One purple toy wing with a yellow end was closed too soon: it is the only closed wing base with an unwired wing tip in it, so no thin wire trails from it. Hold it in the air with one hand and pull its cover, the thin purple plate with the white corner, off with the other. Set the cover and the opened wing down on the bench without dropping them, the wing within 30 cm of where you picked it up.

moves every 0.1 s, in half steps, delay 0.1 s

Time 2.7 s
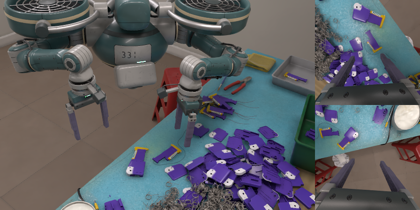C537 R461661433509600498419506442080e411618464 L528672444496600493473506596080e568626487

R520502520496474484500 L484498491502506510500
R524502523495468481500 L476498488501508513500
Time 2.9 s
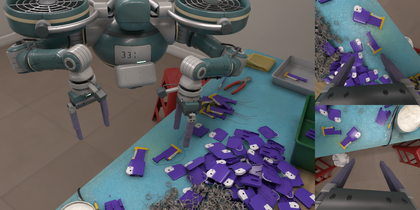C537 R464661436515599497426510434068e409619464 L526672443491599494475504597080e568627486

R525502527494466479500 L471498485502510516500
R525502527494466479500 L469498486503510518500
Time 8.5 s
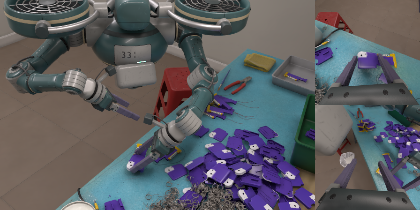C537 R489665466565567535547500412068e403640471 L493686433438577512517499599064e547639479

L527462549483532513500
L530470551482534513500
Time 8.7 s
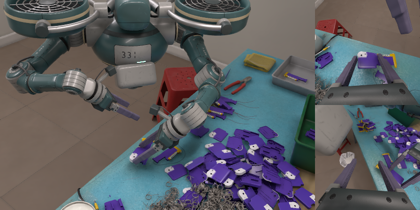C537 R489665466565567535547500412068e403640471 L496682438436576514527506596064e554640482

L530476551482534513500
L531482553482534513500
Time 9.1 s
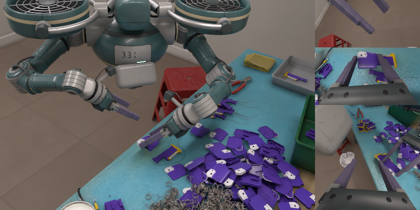C537 R489665466565567535547500412068e403640471 L502678448433572519547521586064e563643488

L532488550482534513500
L532490550482534513500
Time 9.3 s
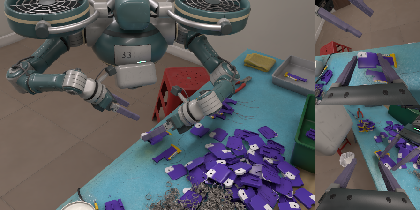C537 R489665466565567535547500412068e403640471 L505676453432570522556530578064e567643491

L532490550483534513500
R503500497 L531492548483534513500
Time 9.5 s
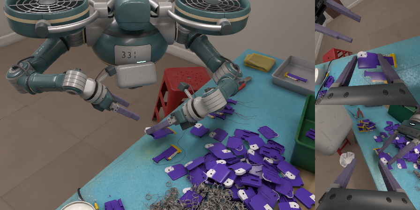C537 R489665466565567535547500412068e403640471 L508675458432568526563537569064e570644494

R518500487 L528496545483532513500
R537500473 L526500539485528512500
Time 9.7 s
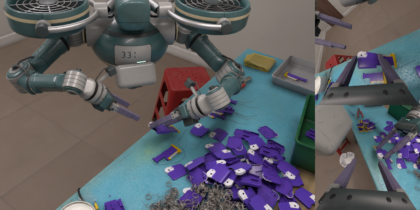C537 R490665465565567535547500412068e404640470 L511675463432567529568544559064e572644496

R554502469 L522502535488522509500
R560508471500500500500 L519506527490518508500
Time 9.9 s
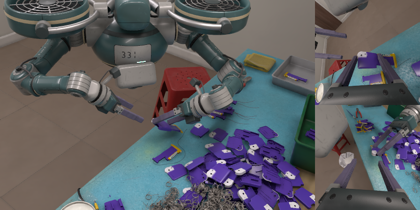C537 R495666462565567536548500412068e410640468 L514675467432566532571549551064e574645499

R548514486 L512512519493514505500
R531516497 L507514512497508503500
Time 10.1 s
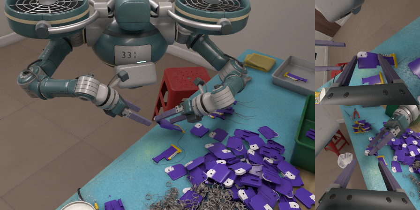C537 R501667460565567536548501412068e415640466 L515676469432566533572552546064e575646500

R514510503 L502510506498504501500
hold
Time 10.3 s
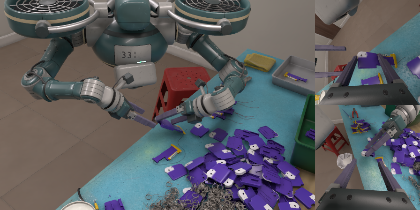C537 R502668460565567536548500412068e416641465 L516677470432565534573552544064e575646501

hold
hold
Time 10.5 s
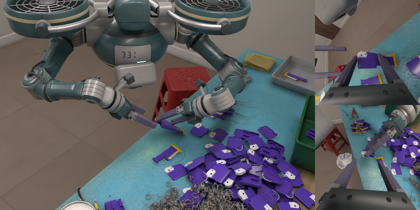C537 R502668460565567536548500412068e416641465 L516677469433566534573552544064e575646501

R514514508
R527528515
R535534519
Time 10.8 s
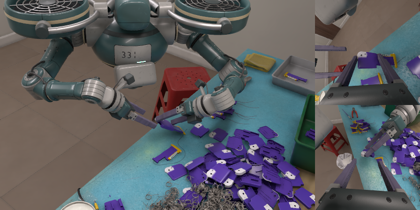C537 R504670461565567536548500412068e418643466 L515677469433566534573552544064e575646501

R532530518
R527526513
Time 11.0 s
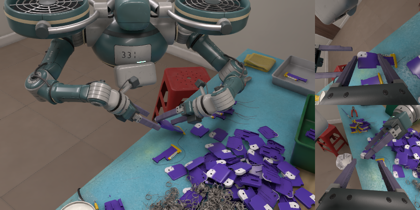C537 R508673463565567536548500412068e420644466 L516677469433566534573552544064e575646501

R522522513
R516518509
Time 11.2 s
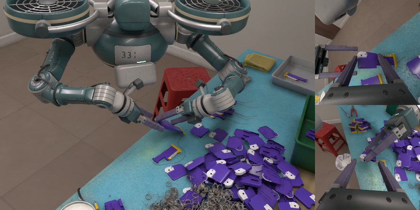C537 R510676464565567536548500412068e422645466 L516677469433566534573552544064e575646501

R511512506
R505506502
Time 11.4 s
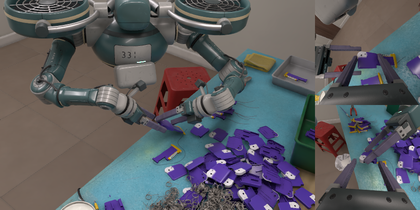C537 R512678465565567536548500412068e422646466 L516677469433566534573552544064e575646501

R503502501
hold
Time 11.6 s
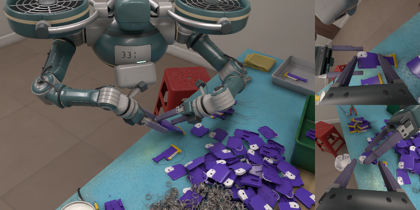C537 R512678465565567535548500412068e423646466 L516677469433566534573552544064e575646501

R500500500500500500482
hold
hold
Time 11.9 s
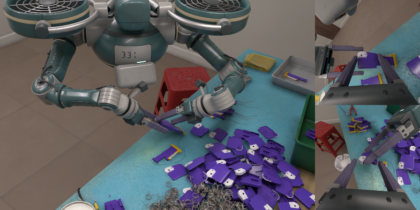C537 R512678466565567535548500412068e423646466 L516677469433566534573552544064e575646501

hold
hold
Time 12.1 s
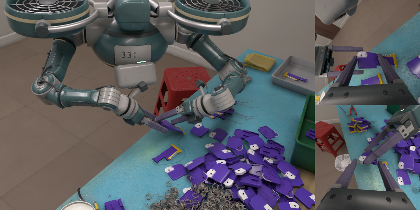C537 R512678465565567535548500412055e423646466 L516677469433566534573552544064e575646501

hold
hold
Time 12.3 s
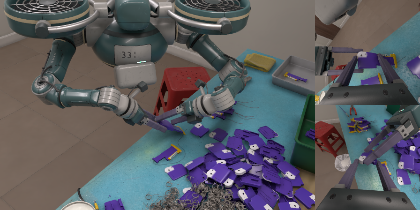C537 R512678465565567535548500412055e423646466 L516677469433566534573552544064e575646501

R500500500500500500494
hold
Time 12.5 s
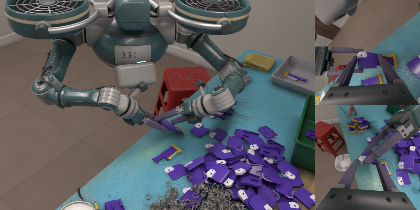C537 R512678465565567535548500412055e423646466 L516677469433566534573552544064e575646501

hold
R500500500500500500490 L503498501
L505496502
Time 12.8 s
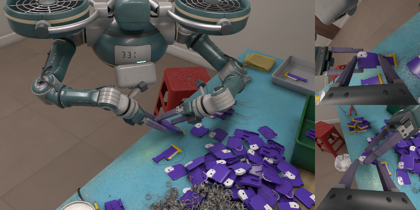C537 R512678465565567535548500412054e423646466 L516677469433566534573552544064e575646501

L508494503
L510492503
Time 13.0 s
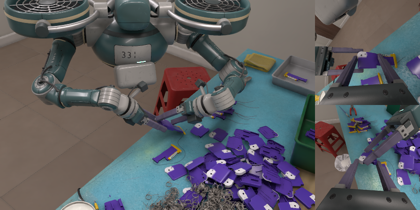C537 R513678466565567536548500412054e423646466 L516677470433566534573552544064e575646501

L510488505
L511490506
